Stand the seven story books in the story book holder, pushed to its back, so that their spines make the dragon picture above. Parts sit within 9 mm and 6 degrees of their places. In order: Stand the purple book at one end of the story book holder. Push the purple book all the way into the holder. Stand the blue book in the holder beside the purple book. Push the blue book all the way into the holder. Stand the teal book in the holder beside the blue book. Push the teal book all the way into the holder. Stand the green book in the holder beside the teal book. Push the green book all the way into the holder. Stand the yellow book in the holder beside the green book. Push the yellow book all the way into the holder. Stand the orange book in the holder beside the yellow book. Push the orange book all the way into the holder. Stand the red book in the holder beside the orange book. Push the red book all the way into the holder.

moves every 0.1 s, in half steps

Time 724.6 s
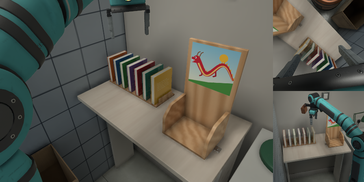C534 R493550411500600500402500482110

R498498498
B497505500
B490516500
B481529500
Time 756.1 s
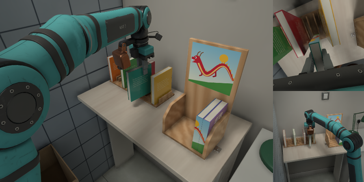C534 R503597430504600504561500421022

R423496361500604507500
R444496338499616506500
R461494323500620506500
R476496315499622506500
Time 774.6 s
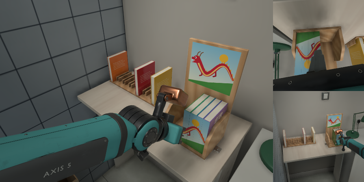C534 R530612356556562555424512563000

R427416533422422457500
R425416554416414462500
R422420568414408467500
R421428574416404472500
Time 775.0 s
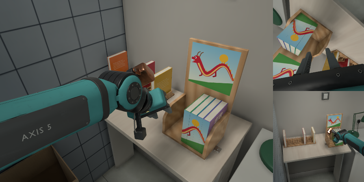C534 R516597363547575547415553502040

R424448578419398478500
R430468584424394483500
R450486605429390487500
R474496626432388491500
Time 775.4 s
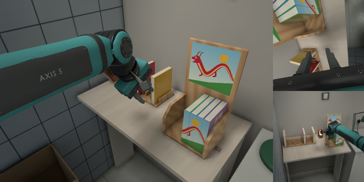C534 R504590377533588533443547433040

R500502645439390497500
R518504655445392501500
R534504655453392505500
R546504651457390507500
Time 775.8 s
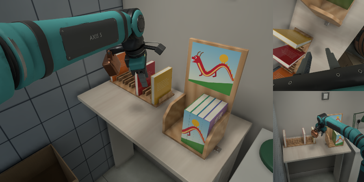C534 R506590402518597518499518402040

R561508641464390508500
R581514632471394508500
R591518616479410508500
R590522597487438504500
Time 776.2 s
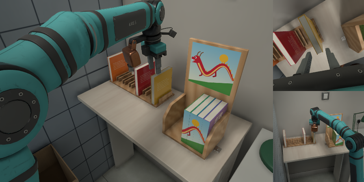C534 R518592425506600506557501418040

R572518572493464503500
R547512544
R524504522
hold
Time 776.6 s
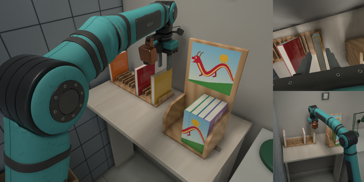C534 R527595435503600503569500428040

R503498500
hold
hold
hold
R500514497
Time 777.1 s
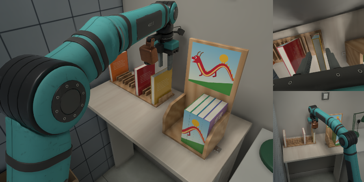C534 R528595435504600503569500428040

R500532497
R500552497
R499556499
R499544499
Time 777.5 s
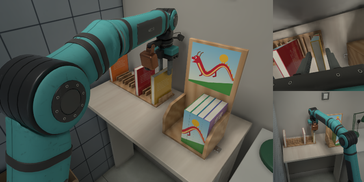C534 R528603435504600503569500428040

R499526499501500499460
hold
hold
R497500497500500500500
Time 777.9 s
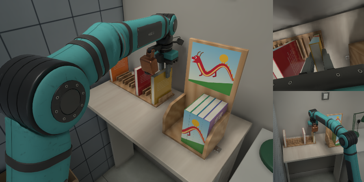C534 R528606436504600504569500428022

hold
R497492497
R493482493
R480464478
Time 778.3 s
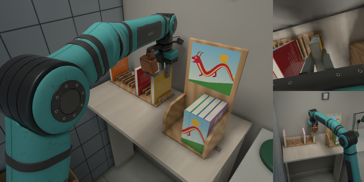C534 R528606436504600504569500428022

R461444460
R433444434500504500500
R414456413501510501500
R408474391500532503500
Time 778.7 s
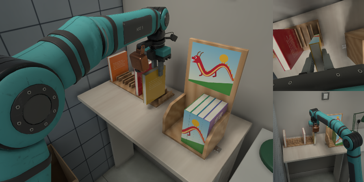C534 R519598427504600504567500426022

R412486377500558506500
R424492363500586506500
R434496352500604507500
R443496345499616506500
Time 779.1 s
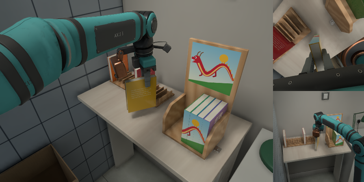C534 R504597402503600503523502403022

R444496341500620506500
R446496343499622506500
R448494346498620506500
R465496360497620505500
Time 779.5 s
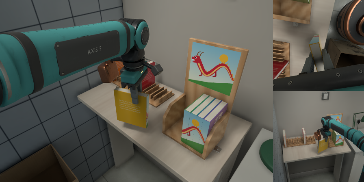C534 R496597375501600501454501411022

R485496381497620503500
R512496407498622504500
R532496426497622503500
R548502439496622502500
